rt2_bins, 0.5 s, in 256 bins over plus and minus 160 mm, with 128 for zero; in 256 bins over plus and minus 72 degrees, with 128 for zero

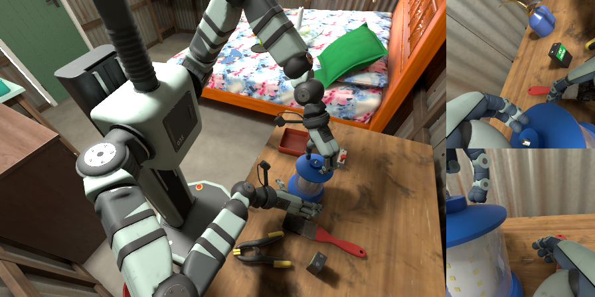R 489 -1 821, 30 76 -57, 93 -37 0, 81, tips 13 -31 89, 18 110 90, 3 110 90, -10 111 88. L 510 48 921, 0 1 -100, -75 66 1, 43, tips 13 -12 105, 20 -67 105, 5 -67 105, -8 -34 55. Base. Camera 433 -351 1398, -31 59 -75, 93 36 -10

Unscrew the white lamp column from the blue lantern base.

0 128 128 128 128 128 128 0 128 128 128 128 128 128 128 128 128 128 128 128 128 129 128 128 128 128 151 128 124 128 128 132 128 128 132 128 128 128 128 128 128 128
